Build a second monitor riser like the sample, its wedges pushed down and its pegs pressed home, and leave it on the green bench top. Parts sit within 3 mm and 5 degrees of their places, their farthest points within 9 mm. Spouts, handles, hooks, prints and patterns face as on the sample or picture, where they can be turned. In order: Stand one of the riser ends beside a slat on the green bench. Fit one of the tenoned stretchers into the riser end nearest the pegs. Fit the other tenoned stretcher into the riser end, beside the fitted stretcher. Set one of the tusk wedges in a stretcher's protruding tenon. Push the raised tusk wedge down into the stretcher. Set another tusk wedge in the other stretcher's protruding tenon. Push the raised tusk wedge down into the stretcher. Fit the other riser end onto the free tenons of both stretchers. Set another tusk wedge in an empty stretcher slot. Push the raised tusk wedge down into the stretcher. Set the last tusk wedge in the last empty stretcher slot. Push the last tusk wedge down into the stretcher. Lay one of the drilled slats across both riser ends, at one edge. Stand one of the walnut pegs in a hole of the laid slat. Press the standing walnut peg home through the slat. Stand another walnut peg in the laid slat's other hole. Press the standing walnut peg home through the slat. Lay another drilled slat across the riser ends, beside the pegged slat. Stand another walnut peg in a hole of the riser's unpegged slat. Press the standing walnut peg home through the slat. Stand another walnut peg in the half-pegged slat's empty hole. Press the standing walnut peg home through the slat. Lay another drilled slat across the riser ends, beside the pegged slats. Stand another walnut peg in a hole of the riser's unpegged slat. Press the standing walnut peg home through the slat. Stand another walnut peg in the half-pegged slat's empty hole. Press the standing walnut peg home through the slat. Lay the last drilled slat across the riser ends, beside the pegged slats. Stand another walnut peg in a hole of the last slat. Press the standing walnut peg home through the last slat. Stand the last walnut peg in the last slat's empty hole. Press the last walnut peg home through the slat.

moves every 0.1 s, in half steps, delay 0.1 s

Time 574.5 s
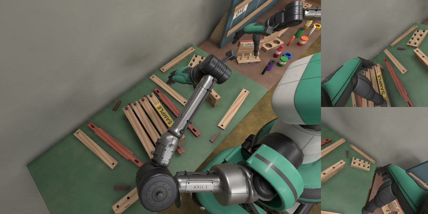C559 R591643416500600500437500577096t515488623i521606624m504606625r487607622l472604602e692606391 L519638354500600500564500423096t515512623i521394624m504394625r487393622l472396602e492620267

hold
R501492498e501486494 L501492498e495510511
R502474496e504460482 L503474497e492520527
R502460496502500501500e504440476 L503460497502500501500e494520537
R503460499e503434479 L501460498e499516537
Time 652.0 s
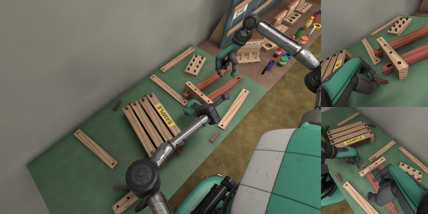C559 R568655387522583449414541530019t515523624i515570626m506543574r490540566l479539559e639627353 L536695359517598512561499421000t515464624i516443625m506456571r490459563l479460557e482641273

hold
hold
L501474498
L501448498
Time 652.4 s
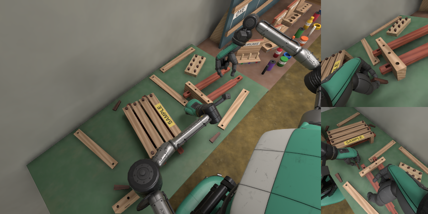C559 R567655387522583449414541530019t515523624i515570626m506543574r490540566l479539559e639627353 L537695360517598512561499421000t515464624i516443625m506456571r490459563l479460557e483642274

L501432503
L503432508501496498500
L504452526503486493500
L505478544506478492500e534490522
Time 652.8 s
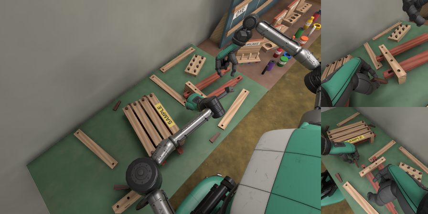C559 R567655387522583449414541530019t515523624i515570626m506543574r490540566l479539559e639627353 L537682361517598512562499421000t515464624i516443625m506456571r490459563l479460557e483637275

L510494542505482494500e537494521
L513500530504488495500
L515502520
L518502514
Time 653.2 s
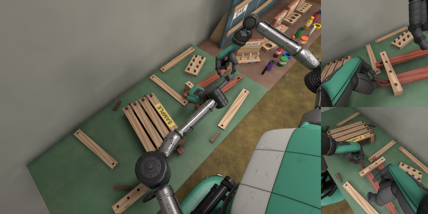C559 R568655387522583449414541530019t515523624i515570626m506543574r490540566l479539559e639627352 L539680369520596518571498430000t515464624i516443625m506456571r490459563l479460557e490636278

L518500514
L518500513
L517500512
L517500512
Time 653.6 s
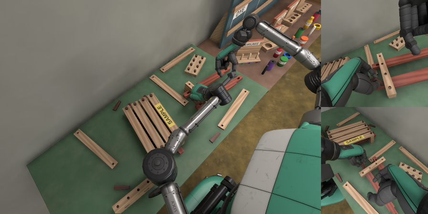C559 R567655387522583449414541530019t515523624i515570626m506543574r490540566l479539559e639627352 L543680372520596518572498430000t515464624i516443625m506456571r490459563l479460557e495636281

L510500507
L504500502
hold
hold
